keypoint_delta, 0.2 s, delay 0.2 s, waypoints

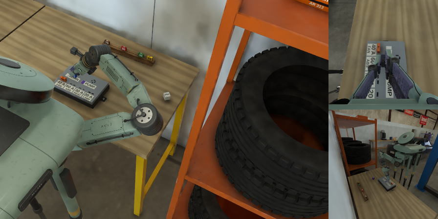R -310 1116 1027, -56 78 28, 44 0 90, 8. Base. Camera 1234, 7 80 60, 100 -9 0

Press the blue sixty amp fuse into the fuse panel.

R492524486503500506497500494 B500500500
